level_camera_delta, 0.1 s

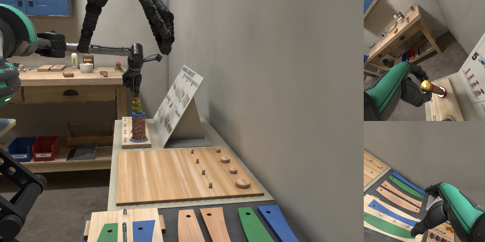R -84 31 517, 0 100 0, 99 0 12, 96, tips 15 -12 123, 21 106 124, 4 106 125, -13 107 122, -28 104 102. L -209 314 1563, 0 100 1, 37 1 -93, 30, tips 15 -24 124, 23 -69 125, 6 -69 125, -10 -40 66, -21 -39 59. Base. Camera 445, 0 27 96, 100 -1 0

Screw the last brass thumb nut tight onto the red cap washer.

R500500500t500500500 L499500500500500500499t500501500i500504501m500504500r500500500l500500500 B500500500
